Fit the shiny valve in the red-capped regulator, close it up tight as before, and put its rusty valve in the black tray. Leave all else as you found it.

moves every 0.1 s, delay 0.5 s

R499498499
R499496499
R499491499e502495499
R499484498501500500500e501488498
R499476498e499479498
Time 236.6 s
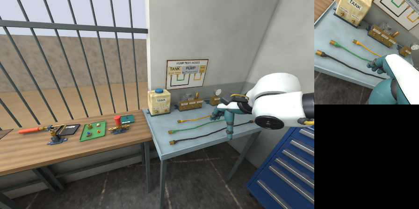C528 R566572338500600500494500600096t515488623i521606624m504606625r487607622l472604602e590494241

R498472498e495473499
R498468499e490467499
R498470499e492469500
R499473499e497473500
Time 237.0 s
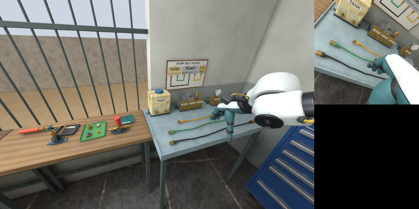C528 R566572338500600500494500600096t515488623i521606624m504606625r487607622l472604602e590494241

R500471498501500500500e503476496
R500468497e505477493
R499465496502500500500e505476491
R499465495502500500500e504475491
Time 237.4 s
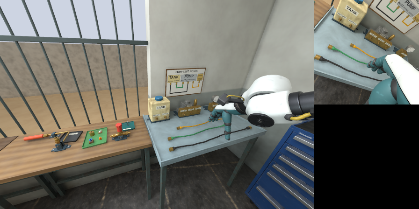C526 R566571343500600501493499600096t515488623i521606624m504606625r487607622l472604602e586494245

R498464495502500500500e504476490
R499466495e505476491
R499466496502500500500e505476492
R499467497e505477493
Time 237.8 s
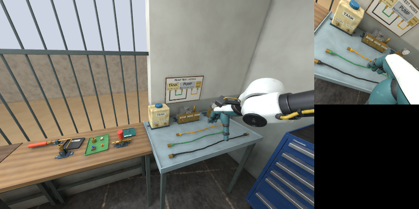C524 R566571346499600502494498600096t515488623i521606624m504606625r487607622l472604602e585494248

R499468497e504477494
R499468497501500500500e504476494
R498470497e504477495
R498474498e507479498
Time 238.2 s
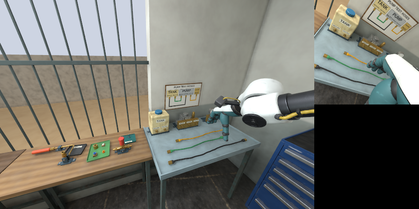C522 R565569348499600504494496600096t515488623i521606624m504606625r487607622l472604602e585494248

R498481499e510485500
R499490500500500500500
hold
hold
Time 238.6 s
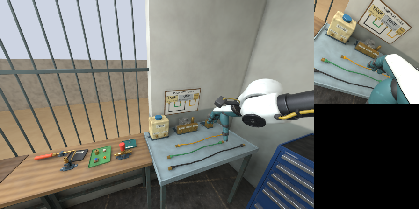C521 R565567350499600506494494600096t515488623i521606624m504606625r487607622l472604602e584494248

hold
hold
hold
hold
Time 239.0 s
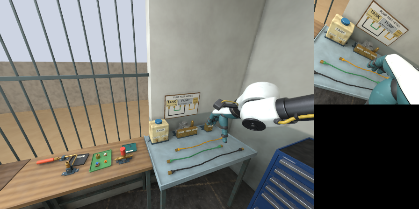C520 R565569351499600507494493600096t515488623i521606624m504606625r487607622l472604602e586494250

Rr500497501
Ri501500500m501500500r500476499l501488505
Ri502500500m502500500r501442481l504457504
Rr502440455l507437481
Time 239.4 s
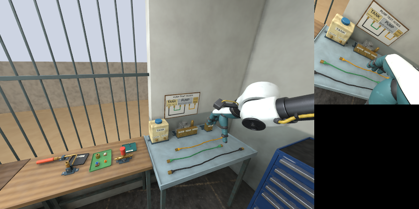C520 R565569351499600507493493600096t515488623i521606624m504606625r487607622l472604602e586494249

Ri502500500r503461449l506449456
Rr502489464l503477457
Rl500498475
Rr500500495l500501494
Rl501500498 B501501501
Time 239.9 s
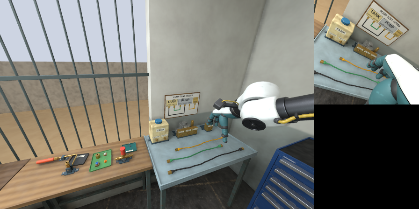C520 R565569351499600507493493600096t515488623i522605624m505606625r487578620l473588608e586494249

Rl501500498 B504505508
B509512520
B515521533
B521528545
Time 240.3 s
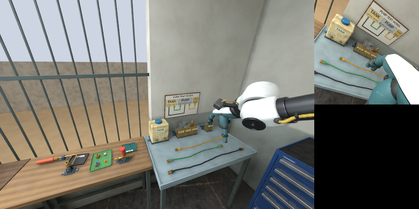C520 R565569351499600507493493600096t515488623i524605624m506606625r490540568l478538563e586494249

B525536556
B529541566
B532546573
B533549577
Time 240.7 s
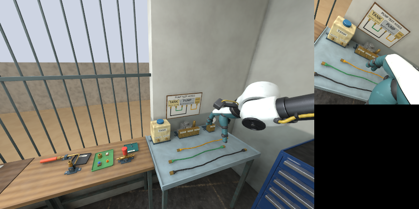C520 R565569351499600507494493600096t515488623i524605624m506606625r490540567l479539561e584494251

R499498499 B534551579
B534551580
B534551579
B532547574
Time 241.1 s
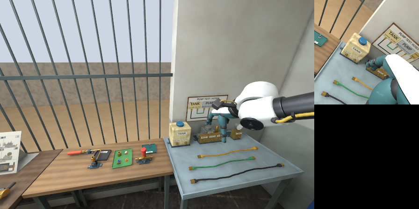C520 R564569351499600507493493600096t515488623i524605624m506606625r490540567l479539560e583493250

B530543568
B526537560
B521530549
B517524538
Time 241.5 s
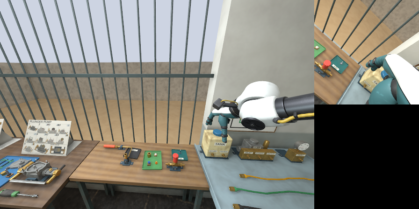C520 R565569351499600507493493600096t515488623i524605624m506606625r490540567l479539560e584493249

B512516525
B506507512
hold
hold
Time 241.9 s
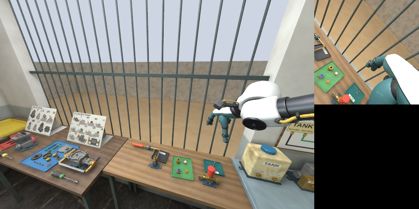C521 R566569350500600506493494600096t515488623i524605624m506606625r490540567l479539560e587494247

hold
hold
hold
hold
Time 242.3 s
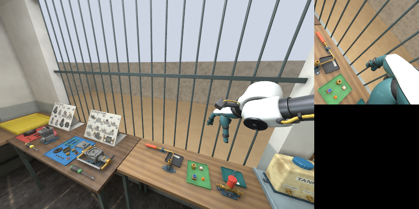C521 R566568350500600506493494600096t515488623i524605624m506606625r490540567l479539560e589494247

hold
hold
hold
hold
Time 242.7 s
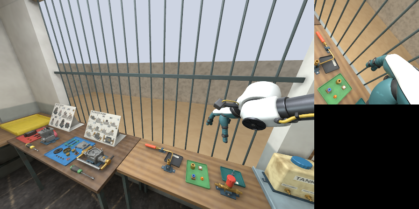C520 R565569351499600507494493600096t515488623i524605624m506606625r490540567l479539560e585494250

R507507499500502503500t500503501i500496501m500496500
R515517498499504506500t500512501i500485501m500488500
R523528499499507510500m500488500
R527532500500509511500t500513500i500489500m500488500
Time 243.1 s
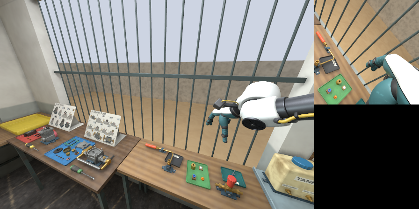C520 R565569351499600507493493600096t515488623i524605624m506606625r490540567l479539560e586494249

R526534501501511510500t500511500m500489500
R523533501502513508500t500506500i500495500m500495500
R520531502501514507500t500505500m500495500
R519531503501515507500t500505500i500498500m500499500r500500499l500501499
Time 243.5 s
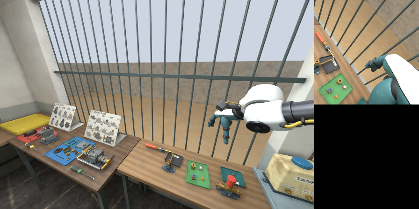C520 R568571351496600506496493600094t515492624i524599626m506602625r490540567l479539560e595500249

R521533504501517505500t500512500i499496500m500495500r500500497l500500498
R522537504501520505500t500504500i500498500m500498500r500500499l500500499
R523539504501523504500t500497500i500500499m501500500r500500501e495597504
R519534504501521503500i500502500l500500501e483594509
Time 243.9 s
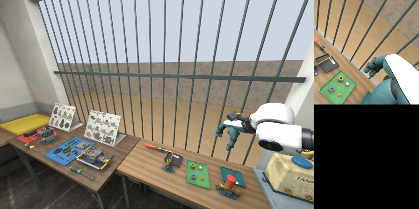C520 R577584351483598509510493599066t515507624i524588626m506588625r490540567l479539560e616530248

R515528503500519501500m500501500
R510523503499516501500
R510522503499517501500
R512525504498520501500
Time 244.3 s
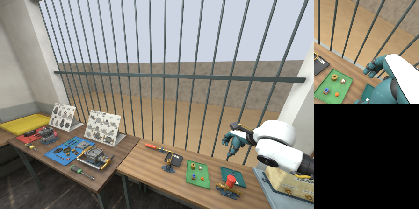C520 R586597352478596515533493594054t515515624i523584626m506584625r490540565l479539559e624565249

R515530504497525501500
R516534505495529501500
R518539505491534500500
R517541505488538500500
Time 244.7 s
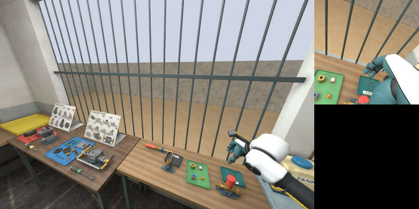C520 R593609353478595521556495582062t515509624i523586625m506585625r490540566l479539560e615597253

R516541503484541498500
R514538502482541495500
R510529500483534494500
R505518499487523494500
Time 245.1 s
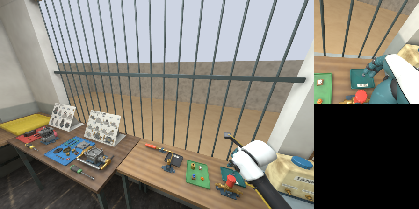C520 R599621355483596524579499561062t515509624i523586626m506585625r490540566l479539560e598619261

R503507498492513496500
hold
hold
hold
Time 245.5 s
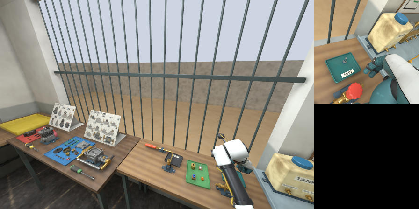C520 R606637356493599512599505513062t515509624i523586626m506585625r490540566l479539560e574627277

hold
hold
R499498499
R498497498
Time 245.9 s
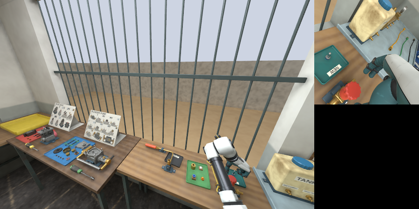C521 R607642355499600500600501491062t515509624i523586626m506585625r490540566l479539560e567625285

R498496498
hold
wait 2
R500508500500504499500t500505500i500495500m500495500
R501518501500507499500
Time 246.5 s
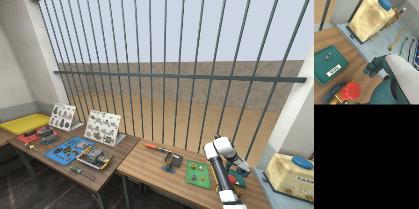C520 R607642355500600500600500491062t515509624i523586626m506585625r490540566l479539560e567625285

R501525501500509499500t500504500
R500523501501509500500t500507500i500498500m500497500r500501499l500500499
R499519500501507500500t500499500i501500500m500499500r500501500l501500500
R499515499500506500500t500499500i500499500
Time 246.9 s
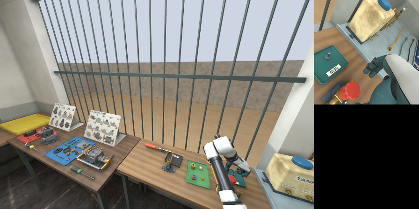C520 R607641355500600500600500491062t515509624i523586626m506585625r490540566l479539560e567625285

R499508498
R499502499
hold
hold
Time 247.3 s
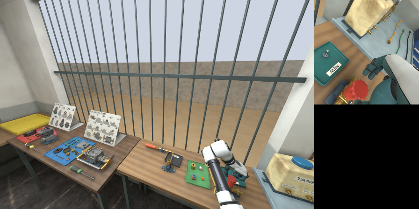C521 R608651356500600500598500479050t515515624i523581626m506580625r490540566l478539559e565625286

hold
Rt500505500i500495500m500495500
hold
Rt500505500i500495500m500495500
Rt500504500i500495500m500495500
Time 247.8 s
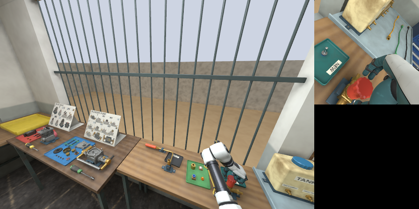C520 R608654356500600500597500475052t515513624i523580626m506580625r490541566l479539560e564625286

Rt500504500i500495500m500495500
Rt500504500i500494500m500495500
Rt500501500i500499500m500499500
Rt501513497i499493498m500494497r500500498l500500499
Rt502527492i499487496m500488495r500500497l500500497
